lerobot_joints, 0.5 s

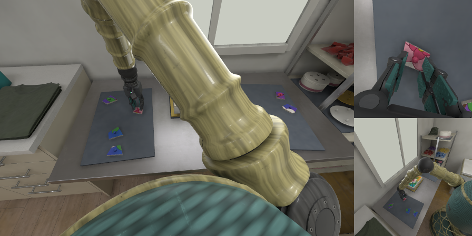R joints 132 -13 -6 102 25 -32 19, 748 -167 824, -1 0 -100, 56 83 -1, 31. Torso joints 586. Base. Head -32 50. Camera 116 -41 1430, 55 -34 -77, -52 -85 0
{"j1.pos": 131.8, "j2.pos": -13.2, "j3.pos": -5.6, "j4.pos": 102.1, "j5.pos": 24.6, "j6.pos": -32.4, "j7.pos": 19.1, "grip.pos": 27, "t1.pos": 585.6, "forward.pos": 0.0, "left.pos": 0.0, "turn_left.pos": 0.0, "pan.pos": -31.5, "tilt.pos": 49.9}

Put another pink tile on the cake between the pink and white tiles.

{"j1.pos": 131.4, "j2.pos": -13.1, "j3.pos": -5.6, "j4.pos": 102.0, "j5.pos": 24.6, "j6.pos": -32.0, "j7.pos": 19.1, "grip.pos": 9, "t1.pos": 585.7, "forward.pos": 0.0, "left.pos": 0.0, "turn_left.pos": 0.0, "pan.pos": -31.5, "tilt.pos": 49.9}
